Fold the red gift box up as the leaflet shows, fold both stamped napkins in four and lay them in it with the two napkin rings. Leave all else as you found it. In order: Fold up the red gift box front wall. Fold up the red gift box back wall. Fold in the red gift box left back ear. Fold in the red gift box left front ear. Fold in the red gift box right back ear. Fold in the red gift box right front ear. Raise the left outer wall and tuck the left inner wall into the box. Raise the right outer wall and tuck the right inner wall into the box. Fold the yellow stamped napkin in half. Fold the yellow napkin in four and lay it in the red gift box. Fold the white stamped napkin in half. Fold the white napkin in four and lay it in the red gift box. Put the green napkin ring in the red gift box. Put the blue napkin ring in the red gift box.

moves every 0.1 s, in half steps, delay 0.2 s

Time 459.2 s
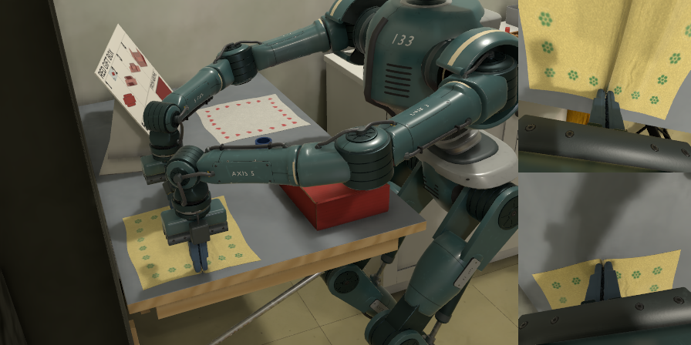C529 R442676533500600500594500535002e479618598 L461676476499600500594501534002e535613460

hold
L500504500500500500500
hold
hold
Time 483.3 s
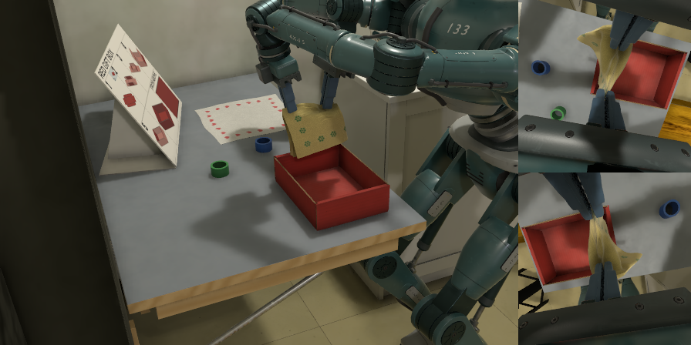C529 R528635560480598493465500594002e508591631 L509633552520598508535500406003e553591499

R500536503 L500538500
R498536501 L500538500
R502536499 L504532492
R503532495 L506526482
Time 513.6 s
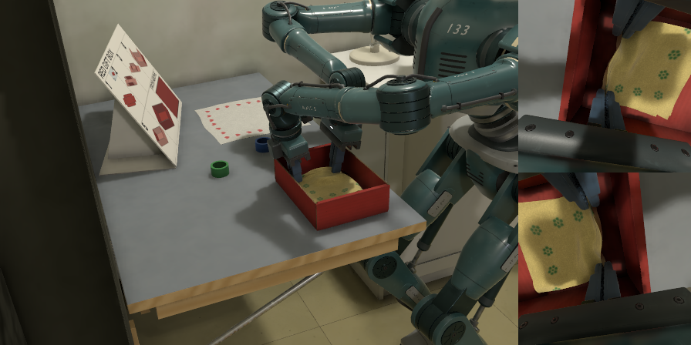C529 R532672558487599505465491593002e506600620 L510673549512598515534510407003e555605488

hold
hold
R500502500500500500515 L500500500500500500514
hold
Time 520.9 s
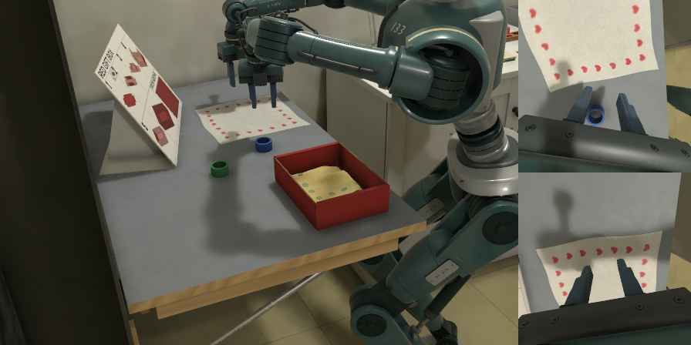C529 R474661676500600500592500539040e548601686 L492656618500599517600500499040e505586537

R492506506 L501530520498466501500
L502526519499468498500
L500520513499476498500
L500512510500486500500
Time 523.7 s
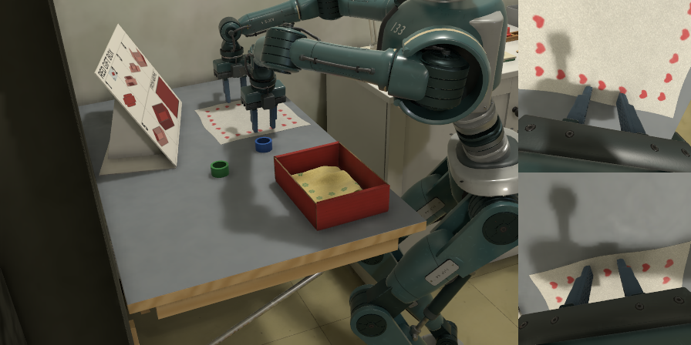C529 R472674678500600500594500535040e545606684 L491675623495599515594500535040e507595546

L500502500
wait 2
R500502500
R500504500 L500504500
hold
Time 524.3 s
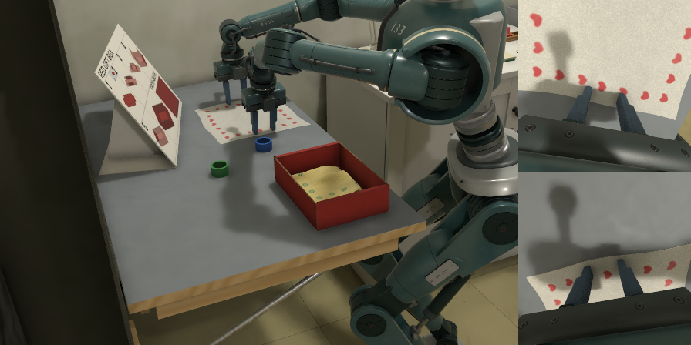C529 R472676678500600500594500535040e545607684 L491676623494599514594500535040e507596546

hold
R500502500500500500496 L500504500500500500496
hold
R500500500500500500496
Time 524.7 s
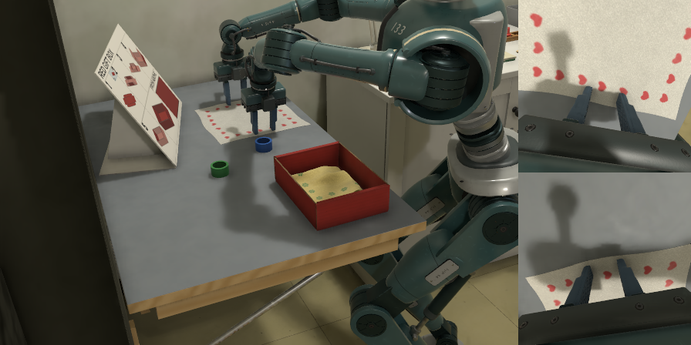C529 R472676678500600500594500535036e545607684 L491676623494599514594500535040e507596546

L500504500502500499496
R498502501500500500496
L503504500499500498496
R500500500500500500496
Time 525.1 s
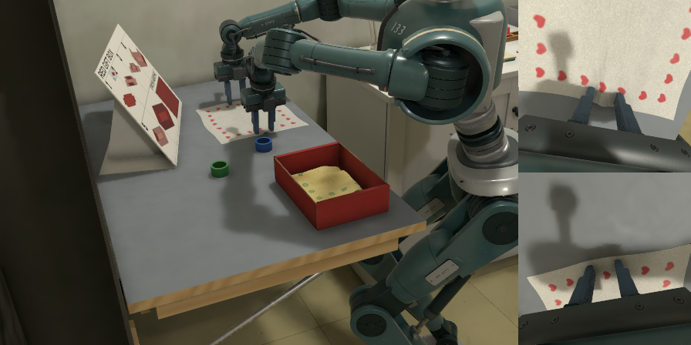C529 R472676678500600500594500535028e545607684 L491676623494599515594500535032e507596546

L503504500500500500496
R500502500500500500496 L500504500502500499500
L500504500502500499496
R500500500500500500496
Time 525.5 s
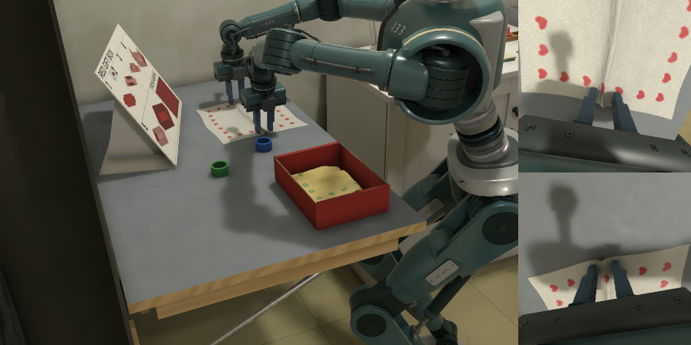C529 R472676678500600500594500535020e545607684 L491676623494599515594500535025e507596546

L503504500499500498496
R498502501500500500496
L503504500500500500496
R500500500500500500497
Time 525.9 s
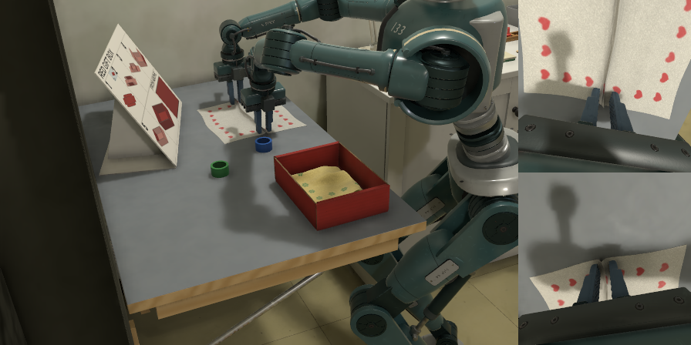C529 R472676678500600500594500535012e545607684 L491676623494599514594500535017e507596546

L500504500500500500496
R500502500500500500497
L500504500499500498497
R500500500500500500497
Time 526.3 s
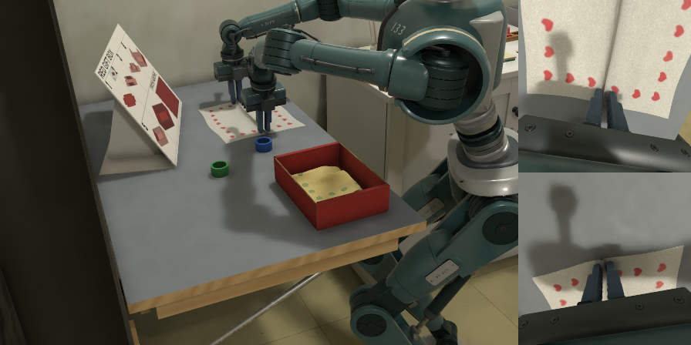C529 R472676678500600500594500535002e545607684 L491676623494599515594501535009e507596546

L503504500502500499497
hold
R498502501500500500506 L500504500500500500500
hold
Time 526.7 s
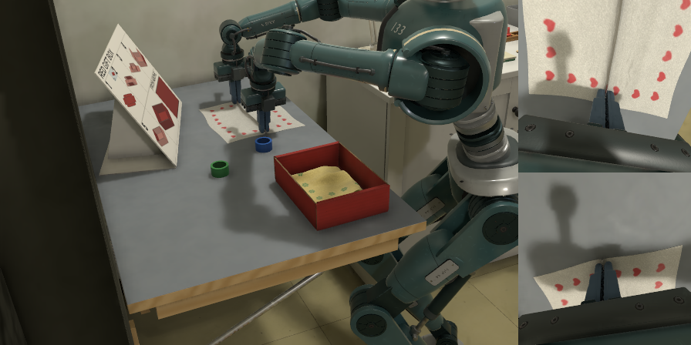C529 R472676678500600500594500535002e545607684 L491676623494599515594500535002e507596546

hold
L500504500500500500506
hold
hold
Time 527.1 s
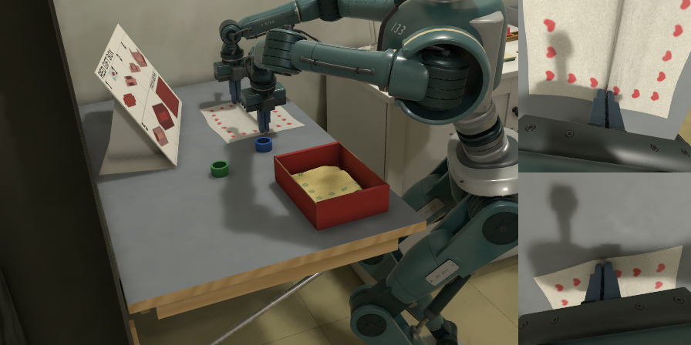C529 R472676678500600500594500535002e545607684 L491676623494599515594500535002e507596546

hold
R500494500 L500496500
R502484499 L502488499
R502470499500502500500 L502474499500502500500
R502458499500504500500 L503462500500504500500
R505450496500504500500 L503454497e501470492
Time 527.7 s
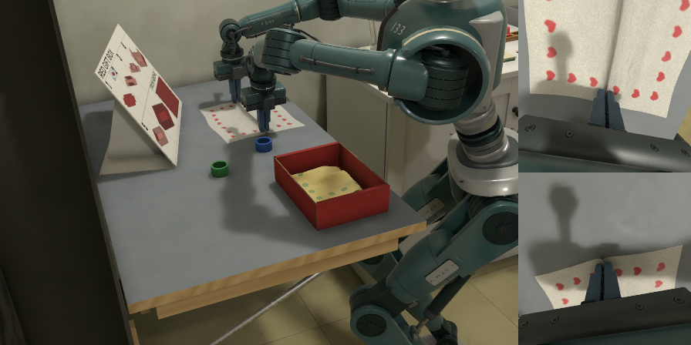C529 R472674678500600500594500535002e546606684 L491674623494599515594500535002e507594546

R508448494500504500500 L505450496499504498500e503464495
R512444493 L509446492
R515442490499502498500 L514444491
R521440488499502498500 L517444489499502498500
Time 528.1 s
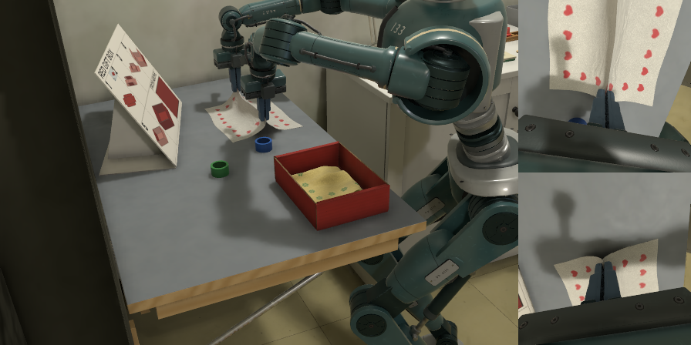C529 R473663677500600501595500532002e548601686 L492664623495599514595500532002e507587544

R526440484500502500500 L520444484
R532448482500502500500 L525448480497504500500
R535456477500504500500 L528454475
R541466472499504498500e528480516 L534464469497504500500e504462473
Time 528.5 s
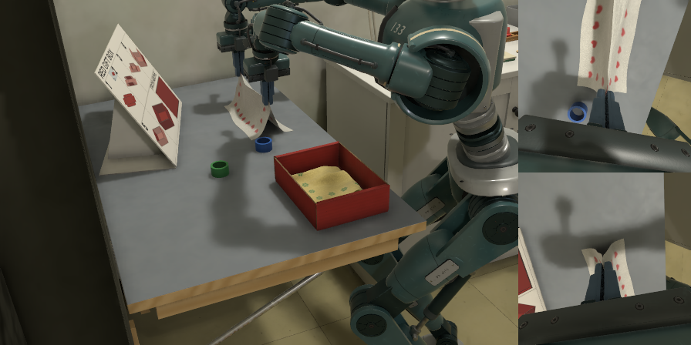C529 R478650675499600500595500531002e552596689 L496652620496599514595500531002e507580539

R548474467499504498500 L539470466497504500500e505462471
R554482462499506498500 L544478462496504498500e503470469
R560486459 L547482457496506498500e502474465
R561486458500504500500 L549484453496506498500e504474463
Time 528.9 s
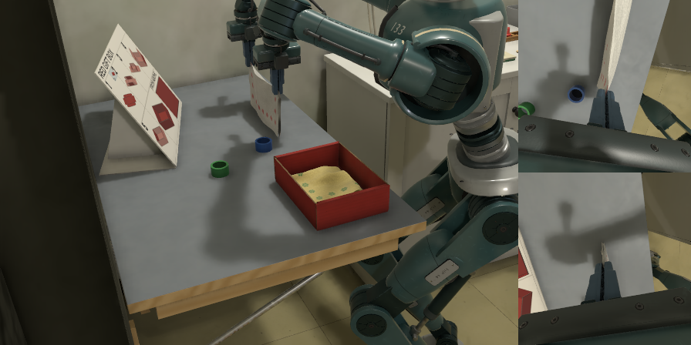C529 R488643668500600500596500528002e559593693 L504644613496599512596501528002e508572533

R560486457500506500500 L552486453496504498500e505474465
R557488459499506498500 L550488457496504498500
R552490463499504498500 L544488459496506498500
R540492473499504498500 L532492469
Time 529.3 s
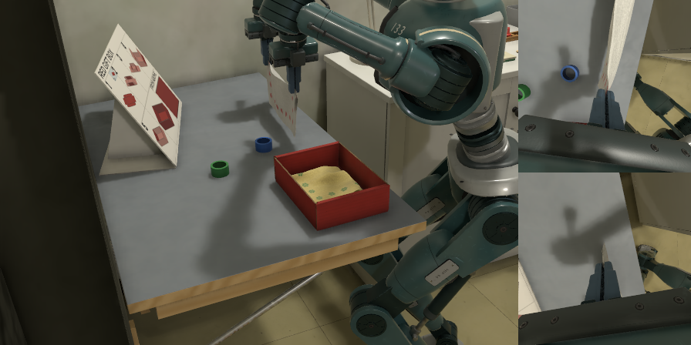C529 R501640659499600501597501524002e566592696 L515641603497599510597500524002e509567525

R525494483 L522496480
R511498491 L511498491
R503500497
hold
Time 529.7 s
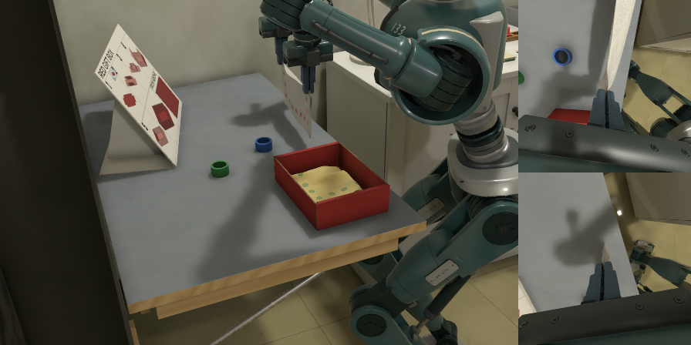C529 R508639654500600500598500522002e568592697 L521639598498600509597500522002e510565522

hold
hold
hold
hold
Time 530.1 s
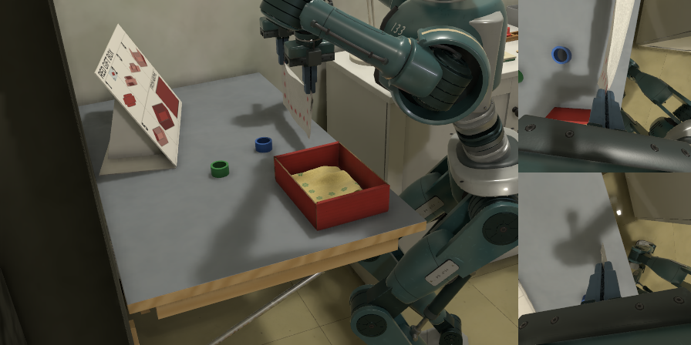C529 R508638654500600500598500522002e568592697 L521639597498600509597500522002e510565522

B497499502
B486498510
B470495520
B456493529
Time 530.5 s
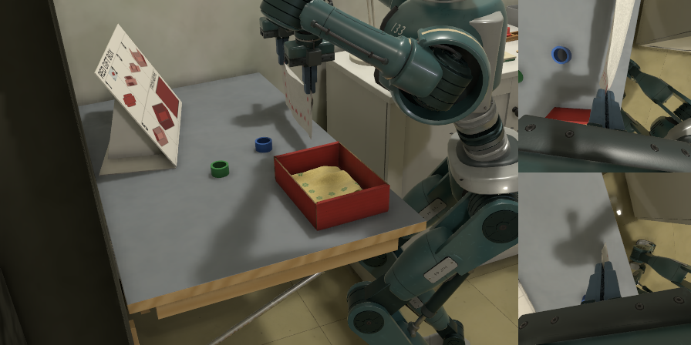C529 R509639653500600500597500522002e569592697 L522639597498600509597500523002e512565521

B450491533
B451491533
B458493528
B472496519
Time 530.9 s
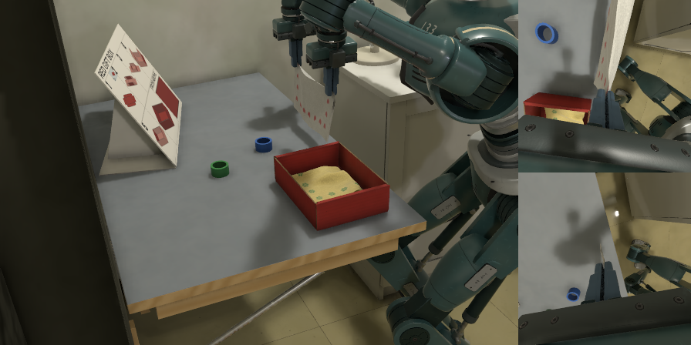C529 R521638645500600500595500531002e577592694 L539639590497600508595500531002e537565513

B488498508
hold
hold
hold
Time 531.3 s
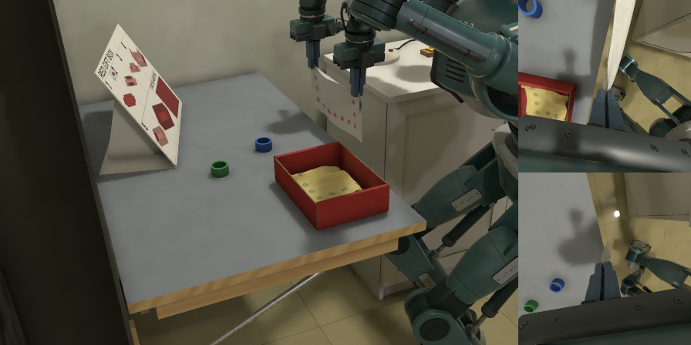C529 R528638641500600500594500535002e581592693 L549639588497600508593500536002e547565511

hold
hold
hold
hold
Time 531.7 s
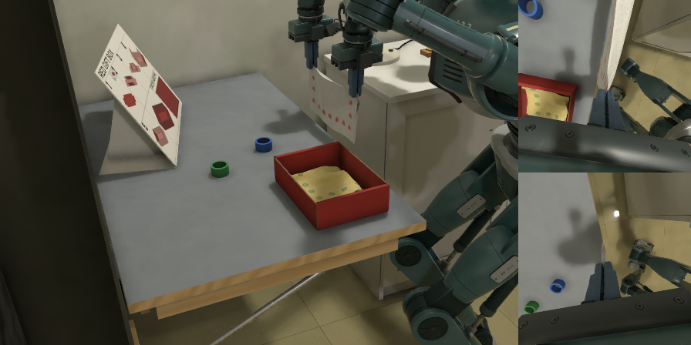C529 R527638642500600500594500535002e580592693 L548639588497600508593500536002e547565511

hold
hold
hold
hold
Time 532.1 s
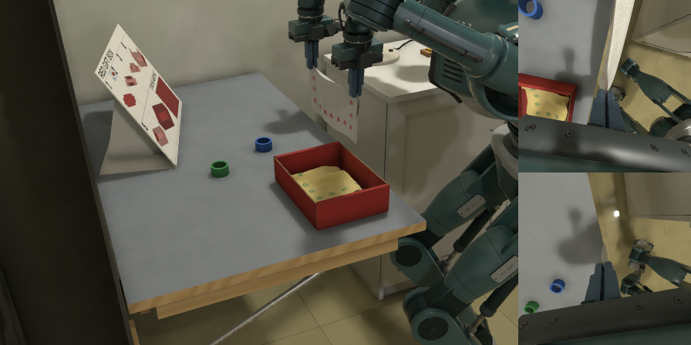C529 R527639642500600500594500535002e581592693 L548639588497600508593500536002e547565511

hold
hold
hold
hold
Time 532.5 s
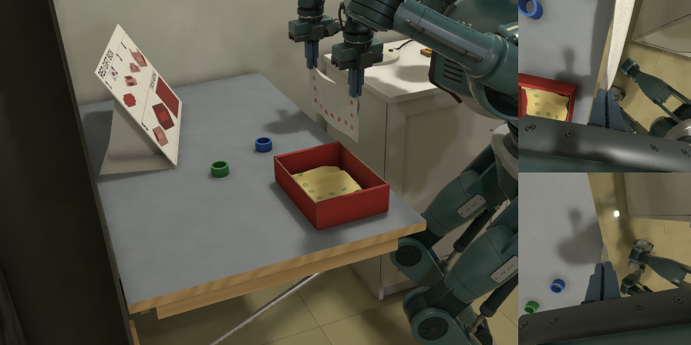C529 R527639642500600500594500535002e581592693 L548639588497600508593500536002e547565511

hold
hold
hold
hold
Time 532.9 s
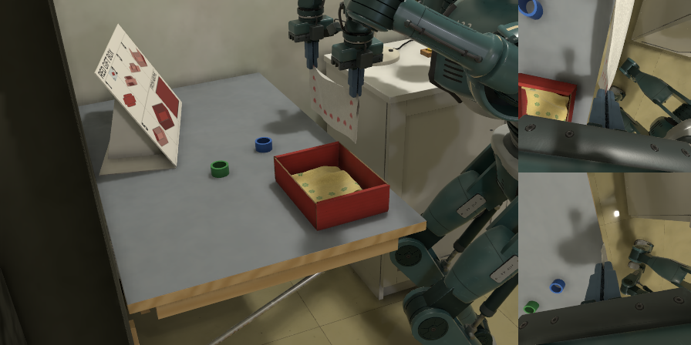C529 R527639642500600500594500535002e581592693 L548639588497600508593500536002e547565511

hold
hold
hold
R503504500 L503504500
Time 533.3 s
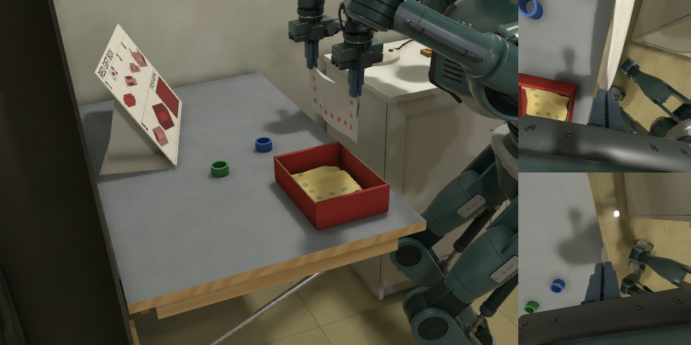C529 R527639642500600500594500535002e581592693 L548639588497600508593500536002e547565511

R504512502 L503512500
R507522502 L507522502
R510528502 L507528502500502500500
R503530497 L500530497
R492526493 L489526493
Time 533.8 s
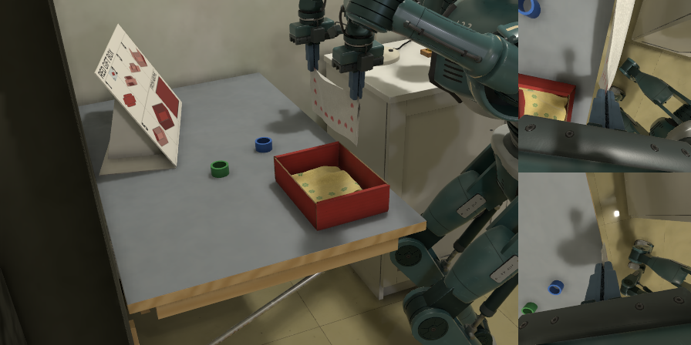C529 R528642642500600500594500535002e582594694 L549642588497600508593500535002e546566512

R476520489 L474520487
R465516485 L462514485
R459516482502500499500 L458516483500500497500
R456516481502500496500 L458518483502500496500e492518478
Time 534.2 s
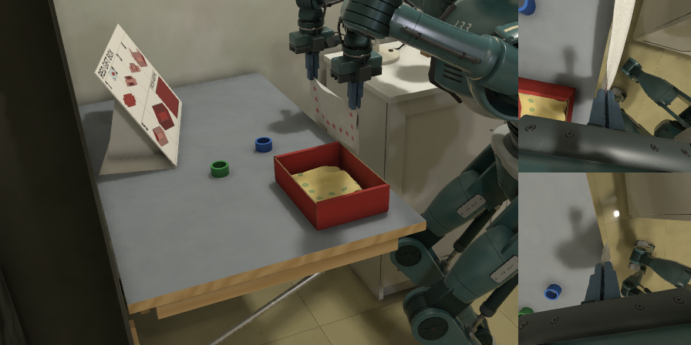C529 R525647640500600500594500535002e578595692 L546647586497600508594500535002e544570510

R458520483502500493500 L458520483502500493500e491524479
R459522484504500492500 L459522484504500492500e490530478
R460524486504500492500 L460526486504502489500e489534480
R462526485504500489500 L460526486504502489500
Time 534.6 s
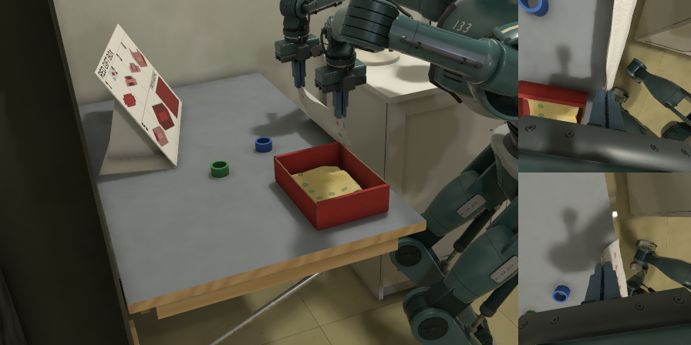C529 R516651636505600502594495535002e568596684 L536651582502600510594495535002e542576505

R466530486504500489500 L466528486504500489500
R467532488504500489500 L469532487504500489500
R470532491506500488500 L471532490506500488500
R471532490506500488500 L472532491506502488500
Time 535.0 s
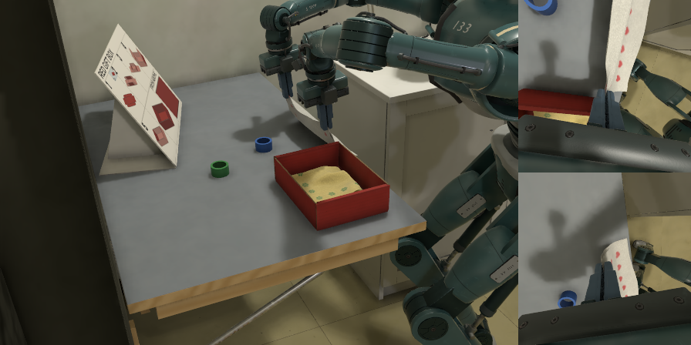C529 R508657633513599504593486535002e559598675 L529658579510599513593486533002e540584502

R474530490505500491500 L474530493504502489500
R478528492505500491500 L477528493504500489500
R479528494504500492500 L481528492504500492500
R481528492502500493500 L481528492502500493500
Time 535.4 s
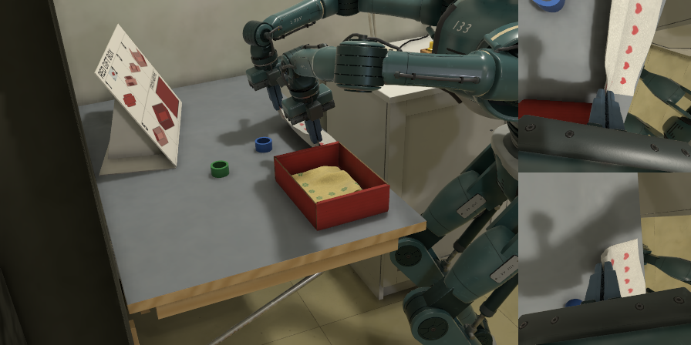C529 R503663631521597508591478534002e553601668 L523664577518597516592478532002e539590501

R482526494502500493500 L482526494502500493500
R483524495502500493500 L483524495502502493500
R485522494503500495500 L486522496502502493500e498520507
R486520496503500495500 L486520496503500495500e498514507
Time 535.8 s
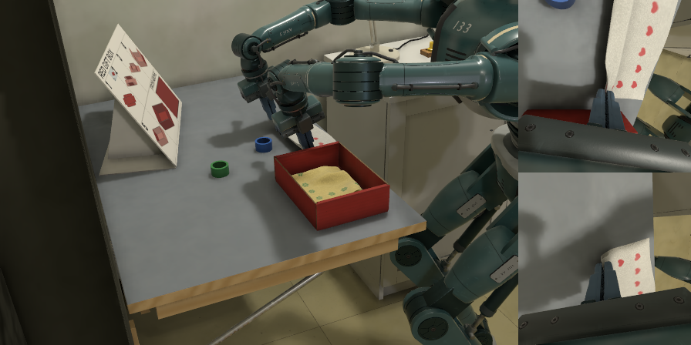C529 R498670630528596510590470533002e548605658 L519670575525595518590470531002e538598502

R489516496502500496500 L489516496502500496500
R493510498 L493510498
R496502498502500499500
L500500500500500500500
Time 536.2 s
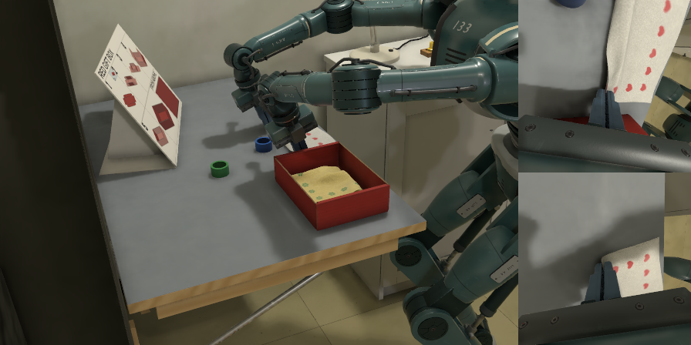C529 R496674629532594511588466533002e546607652 L516674575529594519589466530002e537601503

hold
L500500500
hold
hold
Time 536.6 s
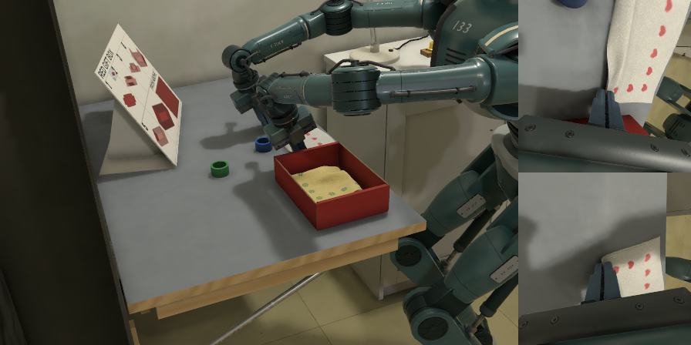C529 R495674629532594512588466532002e545608651 L516674575529594519589466530002e537601503

L499502498
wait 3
R500498500500500500518 L500498500500500500518
R500496500500500500519 L500496500500500500519
R500492500498500501500 L497492500
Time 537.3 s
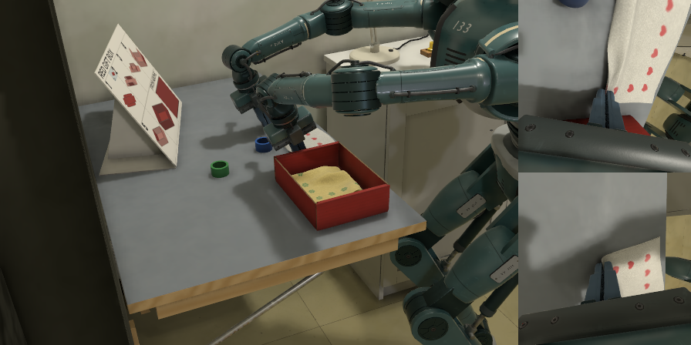C529 R495674629532594512588466532002e545608651 L516675574529594519589466530002e537601503

R497488500498500504514 L496488498500500503513
R494480499498500507500 L494480499499500506500
R495476497498498507503 L493476501498500507503
R497478497496492508500 L493480501496504508500
